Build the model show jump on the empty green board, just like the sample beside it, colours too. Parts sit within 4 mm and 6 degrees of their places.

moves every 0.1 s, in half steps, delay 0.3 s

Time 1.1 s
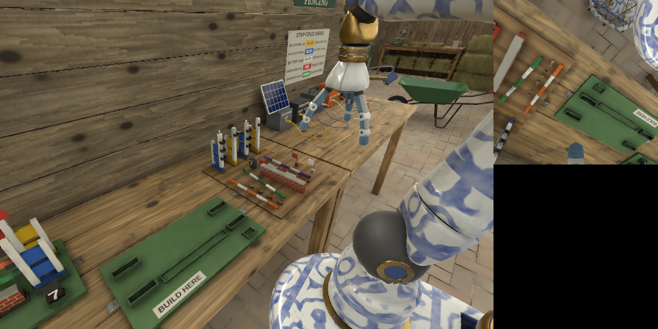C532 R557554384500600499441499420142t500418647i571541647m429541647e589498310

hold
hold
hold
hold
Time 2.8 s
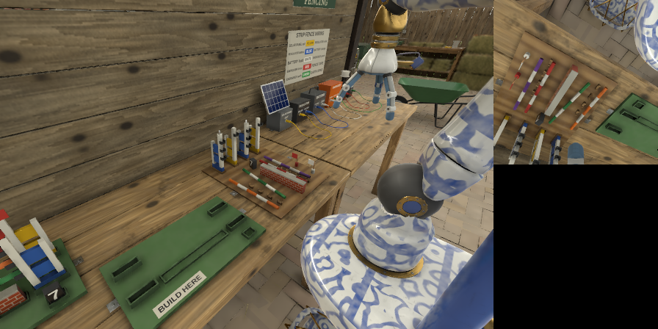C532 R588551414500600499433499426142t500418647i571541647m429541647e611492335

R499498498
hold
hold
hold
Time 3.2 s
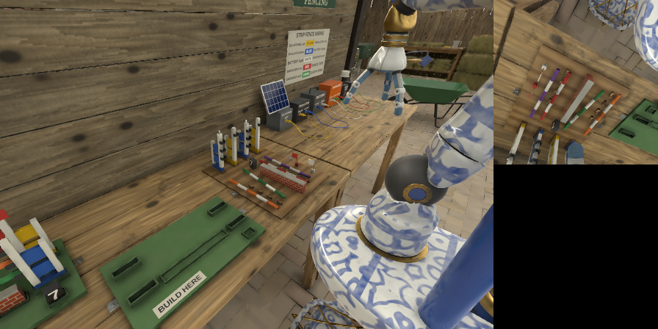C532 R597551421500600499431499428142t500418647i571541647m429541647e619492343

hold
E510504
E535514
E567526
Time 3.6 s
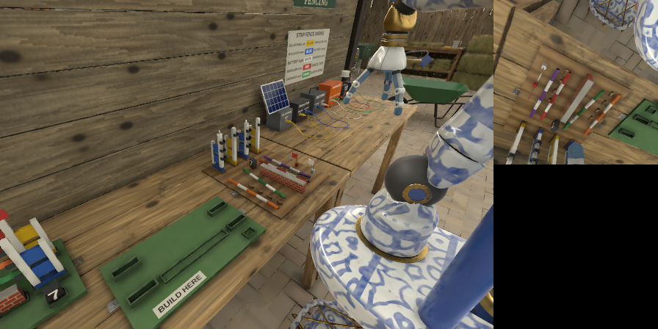C532 R597551421500600499431499428142t500418647i571541647m429541647e619492343

E592536
E600539
E586534
E556522
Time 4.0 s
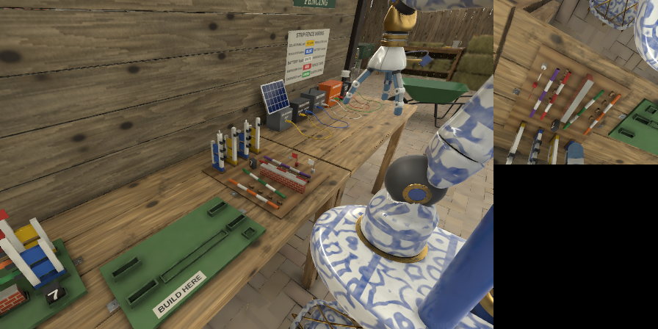C532 R597551421500600499431499428142t500418647i571541647m429541647e619492343

hold
hold
hold
hold
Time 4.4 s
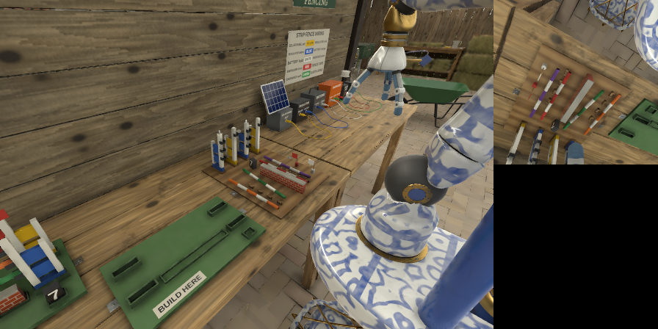C532 R597551421500600499431499428142t500418647i571541647m429541647e619492343

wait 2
R478502509500502500500t500503500i498499500m502499500
R456504517500508500500t500508500i493496500m507496500
R437508526501518501500t500512500i490494500m510494500
R427510527503530503500t500511500i491495500m509495500
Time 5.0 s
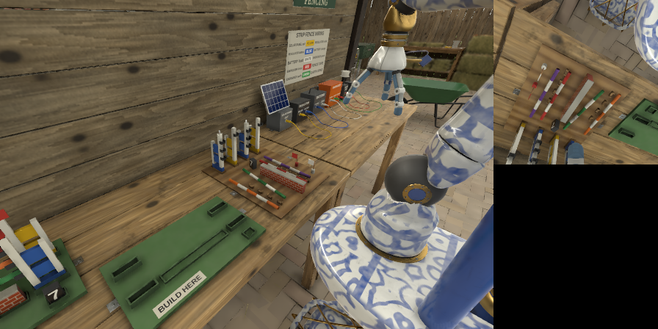C532 R597551421500600499431499428142t500418647i571541647m429541647e619492343

R431510526503536503500t500508500i491495500m509495500
R440508520503538506500t500506500i491495500m509495500
R446508518503538506500t500505500i491495500m509495500
R446510518503536506500t500505500i491495500m509495500
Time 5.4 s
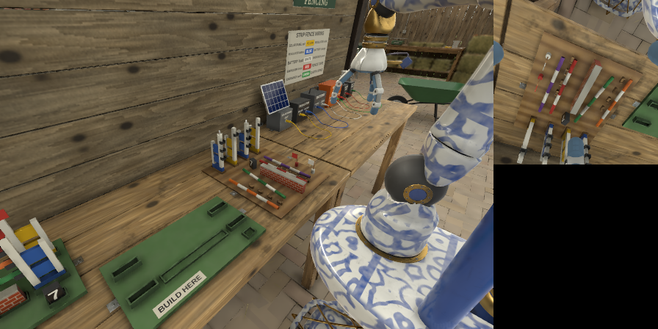C532 R584553426500600500422500438125t500430647i561535647m439535647e609489349

R443512518501538504500t500506500i491495500m509495500
R444510516501538504500t500507500i491495500m509495500
R447510516503538506500t500508500i490494500m510494500
R446512515503538506500t500508500i490494500m510494500
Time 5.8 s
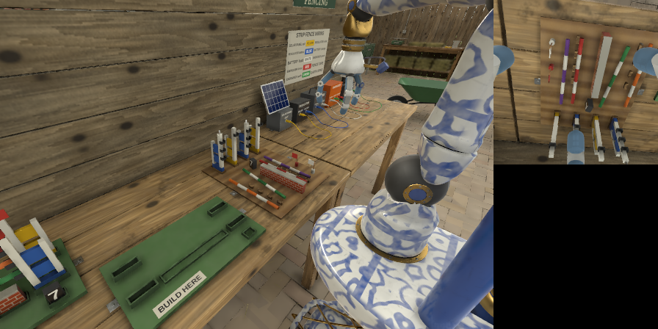C532 R573555430498600502409499460107t500436647i552530647m448530647e600488353

R444512516501536507500t500508500i490494500m510494500
R444512514500536506500t500508500i495497500m505497500
R444514514500538506500t500509500i495497500m505497500
R444514514501538507500t500512500
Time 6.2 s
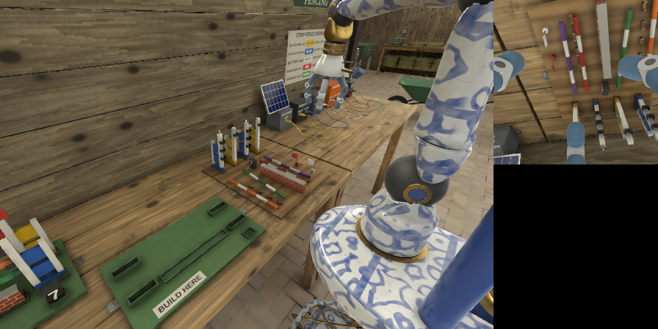C532 R559557434495600504400496491081t500446647i540523647m460523647e592487356

R446514515501538507500t500505499i491494498m509495498
R446514512500536506500i499499499m501499499
R444514514500536506500t500503499i499499499m501499499
R444514514500538508500t500503500i503502500m497502500
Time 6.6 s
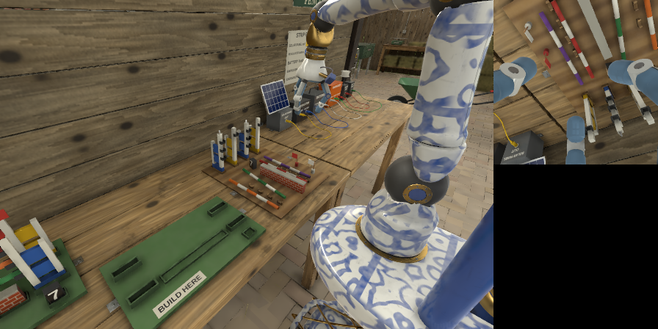C532 R547560438493600506402492520064t500457647i533519647m467519647e584488360

R446516512500538508500m498501501
R446516512498536507500i502501501
R446516512498536507500
R444516514500538508500
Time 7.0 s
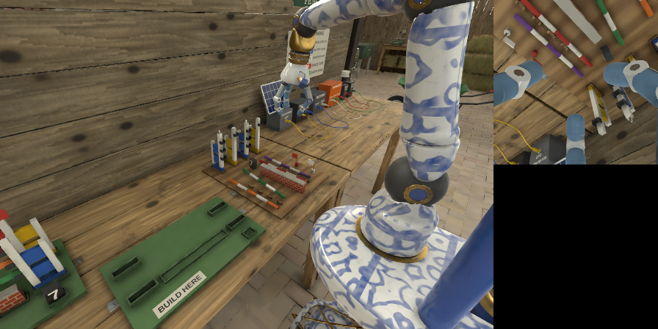C532 R535564441491599508412488547057t500462646i531517646m469518646e575489364

R446516512500538508500
R446518512498538507500
R444518514498536507500e453518508
R444516514498536510500e454520507
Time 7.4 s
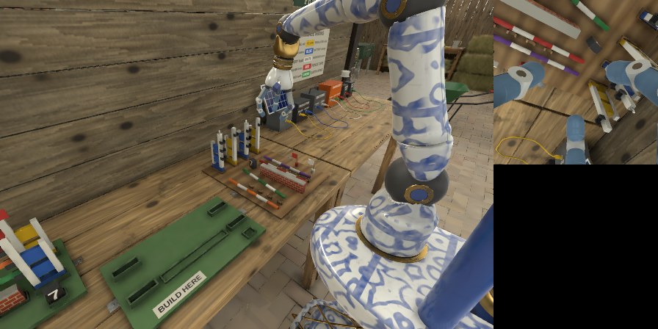C532 R523567444489599510430485570059t500462646i533519647m468519647e567492367

R447516514498538510500
R447518514497536508500
R447518514497536508500
R446518515498538510500
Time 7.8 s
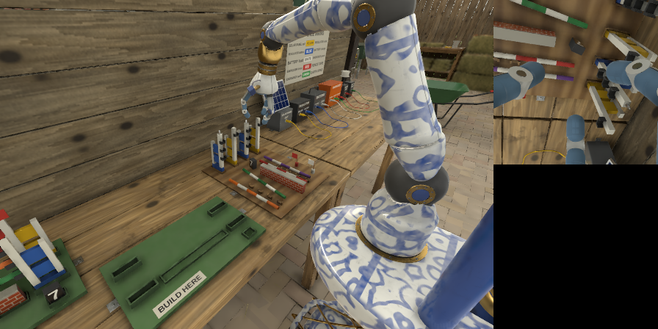C532 R511571448487598512453483587059t500462646i533519647m468519647e557496369

R447518516498536510500
R447518516495536510500
R448518518495536510500
R445518521498536510500
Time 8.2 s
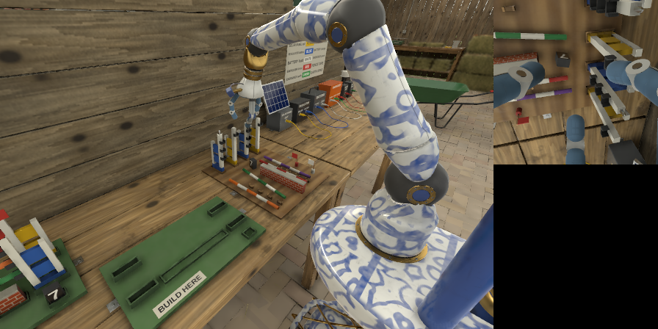C532 R499575451485598515481483597059t500462646i533519647m468519647e548501372

R437522526498534510500
R432528530497530508500
R448530526497518506500
R470528517498506504500
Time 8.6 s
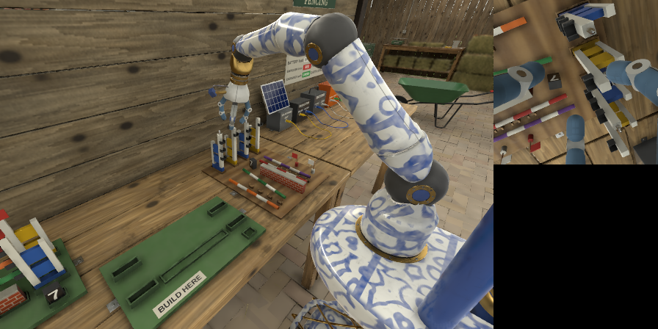C532 R487579456483597517510485598059t500462646i533519647m468519647e539509376

R487516507
R496504501501500501500
hold
hold
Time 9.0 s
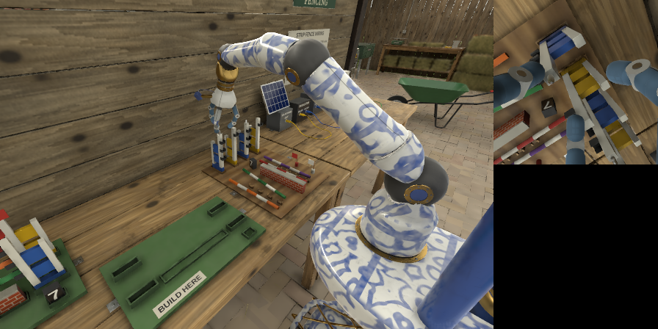C532 R476585461482597517525488596059t500462646i533519647m468519647e532519382

hold
hold
R503500486t500504501i495497500m505497500
R504500475
R504510472t500505500i495497500m505497500
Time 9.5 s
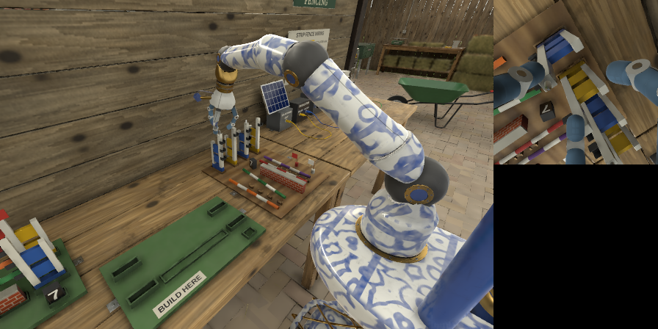C532 R475586461481597518525487596059t500462646i533519647m468519647e531519382

R505524479t500506500i495497500m505497500
R502530487t500506500i495497500m505497500
R502528496t500506500i495497500m505497500
R500518500t500506500i495497500m505497500
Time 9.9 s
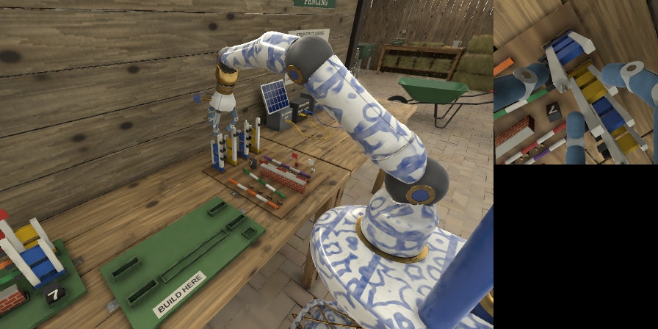C532 R476586458481597518525487596051t500466647i529516647m471516647e532516379

R500504500500498500500t500506500i495497500m505497500
Rt500506500i495497500m505497500
Rt500506500i495497500m505497500
Rt500506500i495497500m505497500
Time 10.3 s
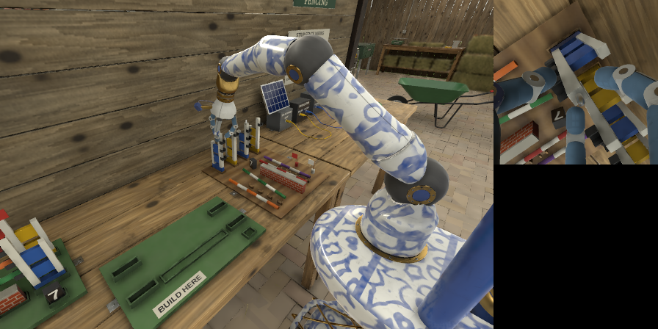C532 R476592456481597518525487596036t500474647i523513647m477513647e531517378

Rt500506500i495497500m505497500
R500500500t500506500i495497500m505497500
Rt500506499i494497499m506497499
Rt500501499i494497499m501499499
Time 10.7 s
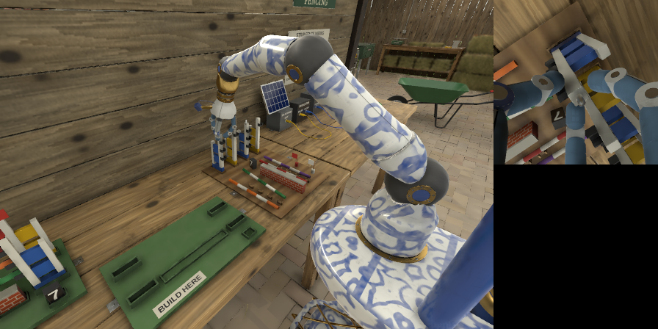C532 R476592455481597517524487596023t500481647i517510647m483510647e532516378

Rt500503498i497498498m504497498
Rt500506497i493496496m508495496
Rt500506498i496498497m508496496
Rm507496497
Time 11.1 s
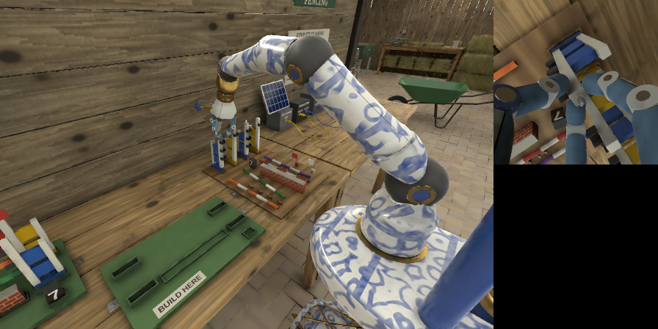C532 R476592455481597517524487596014t500485647i513507647m486508648e532516378

Rm506495497
hold
hold
R500482500
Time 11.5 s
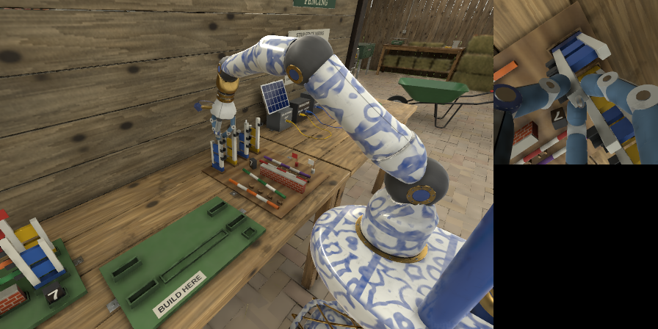C532 R476592455481597517524487596013t500486647i512507646m487509647e531516378

R500466497
R501462486e502490485
R495466469500498500500m505493497
R488472440500488497500
R483476417499478496500
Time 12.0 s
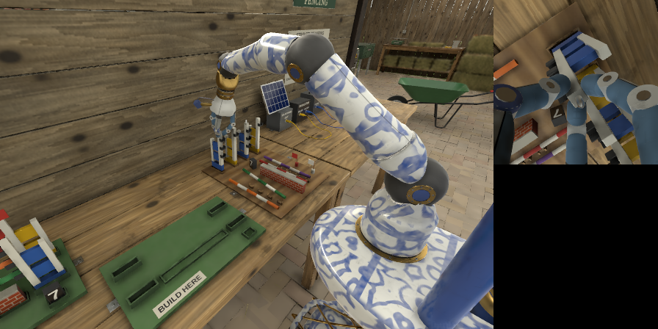C532 R476589455481597518524487596013t500486647i512507646m487509647e532515377

R479482407499472496500
R478486409497466494500m507493496
R476490410497464494500i497498499m506494496
R475492411497464494500m507493496
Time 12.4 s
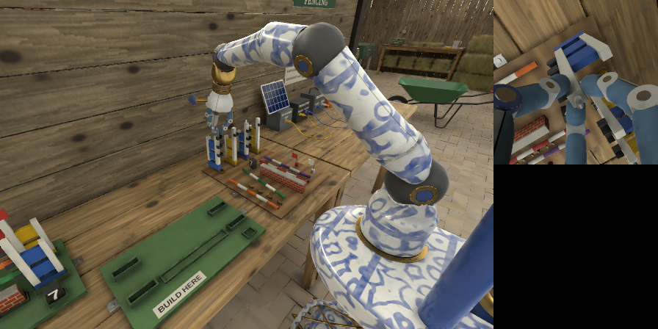C532 R474583446481597516518487598013t500486647i512507646m487508647e534511369

R475494411499464496500m505494497
R475494411497464497500
R474494410497464497500
R473496413497464497500i498499499m506494497
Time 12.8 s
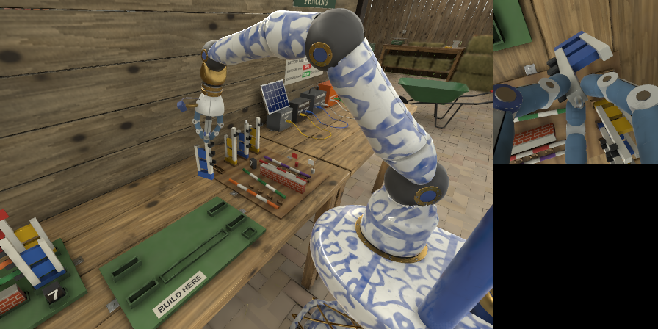C532 R468580423482598510489488599013t500486647i512507646m487508647e537506361

R475498411497462500500
R474498410497462500500
R474498410497464500500e497500476
R475498411497464500500e497502476
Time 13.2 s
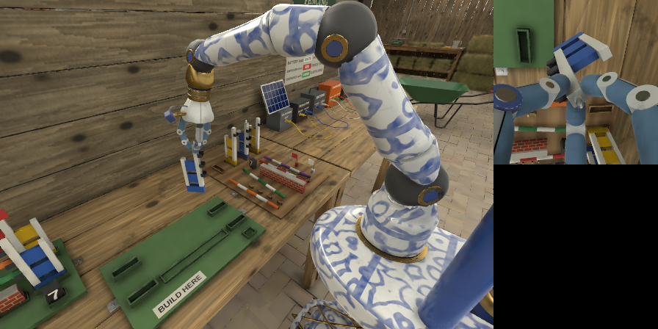C532 R462579406482598504465490593013t500486647i512507646m487508647e539504356

R478498411497464503500e498502480
R478498411497464503500
R479498410497464503500
R479500410497464503500
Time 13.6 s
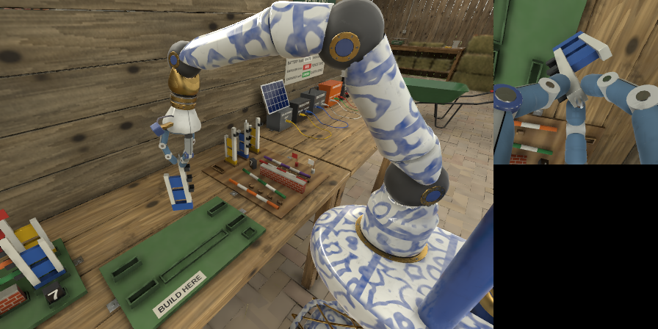C532 R456579384482598497438491578013t500486647i512507646m487508647e539504351

R482500410497464503500
R484500409497464506500
R485502407497464506500
R488504408497466506500
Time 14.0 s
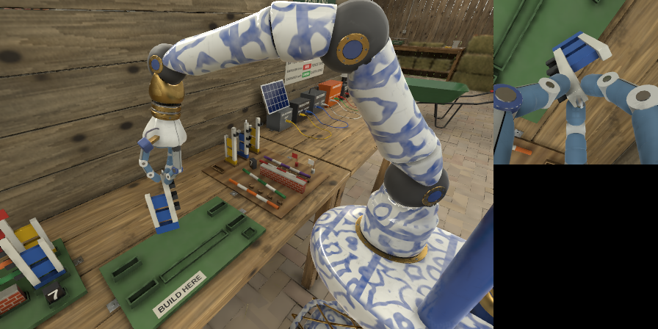C532 R451579367482598491421491561013t500486647i512507646m487508647e539504347

R491508408497472506500
R495512415498480504500
R498518442499490501500
R500522470499496501500
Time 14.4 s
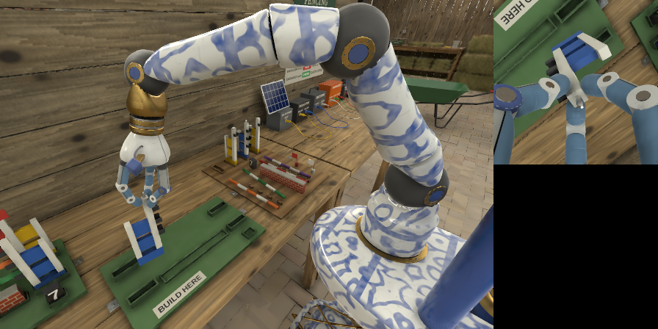C532 R447580344482597484407488535013t500486647i512507646m487508647e537506343

R499514490
hold
hold
hold
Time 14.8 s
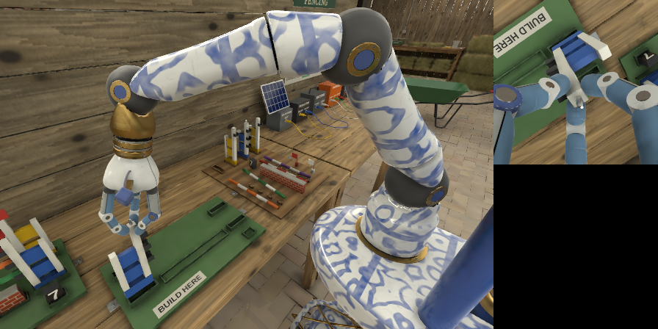C532 R445584330482597482404487525013t500486647i512507646m487508647e536507339

R501506507499498499500
R501512510500494497500
R500510508
hold
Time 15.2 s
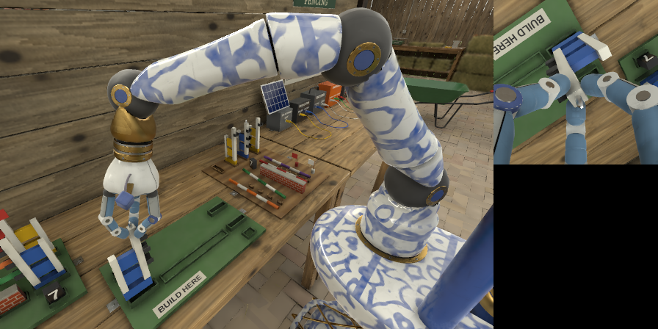C532 R445584330482597481404487525013t500486647i512507646m487508647e536507339

hold
hold
hold
R500502500
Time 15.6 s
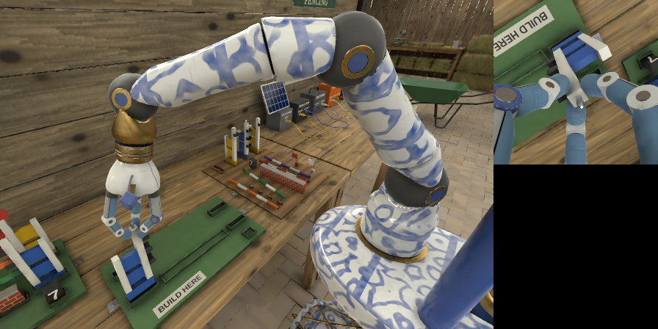C532 R445586331483597481403488523013t500486647i512507646m487508647e535508340

R500504500503500500500
R500506500
R501506499
R501508501
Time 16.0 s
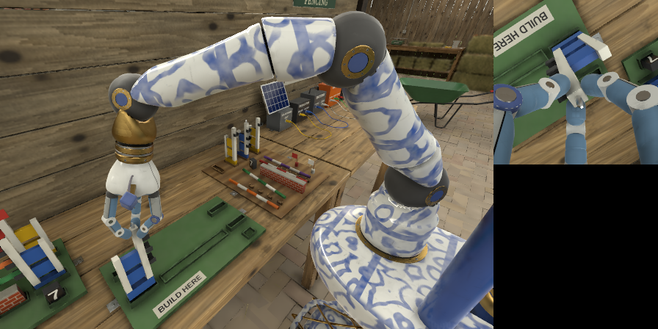C532 R445586331483597481403488523013t500486647i512507646m487508647e535508340

R500508500
R500508500
R500508500
R500508500
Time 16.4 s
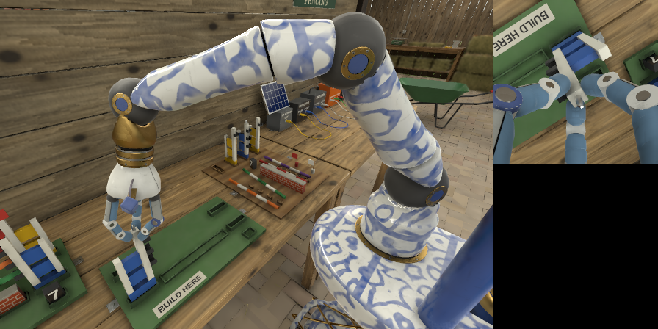C532 R446588331484597482403488522013t500486647i512507646m487508647e535508339

R500510500
R500510500
R500508500
hold
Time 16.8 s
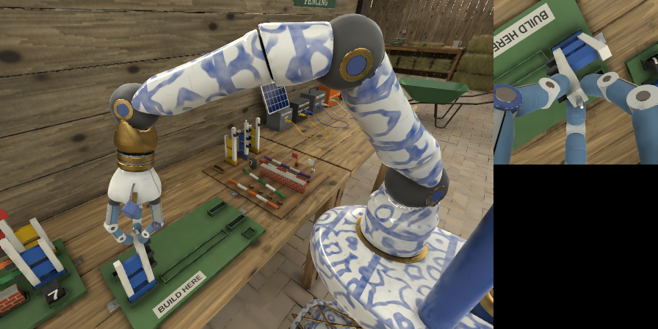C532 R445590331483597482403488522013t500486647i512507646m487508647e534509339

hold
Rt500504498i499498499m505495497
Rt500501499i500499500m502498499
Rt500499500i501500500m499500500
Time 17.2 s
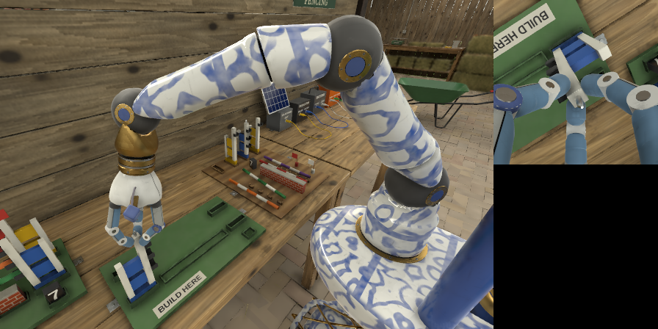C532 R445591331483597482403488522013t500486647i512507646m487508647e534509339

Rt500499500i501501500m499501500
Rt500498500i502502500m498501500
Rt500497500i502502500m498501500
Rt500494500i505503500m495502500
